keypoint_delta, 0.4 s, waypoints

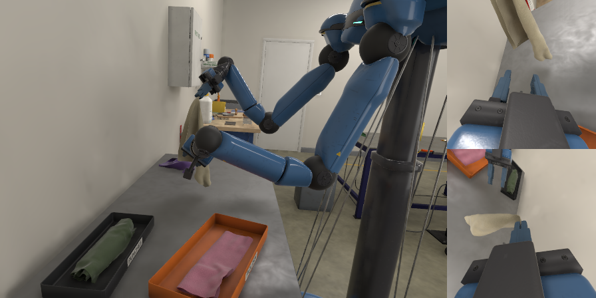R -92 73 1142, -44 57 -69, -60 -76 -25, 2. L -90 268 922, -26 47 84, 82 57 -7, 44. Base. Camera 469, 1 24 97, 100 -5 0

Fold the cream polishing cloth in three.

R500500500497496499503503501 L500500500 B500500500
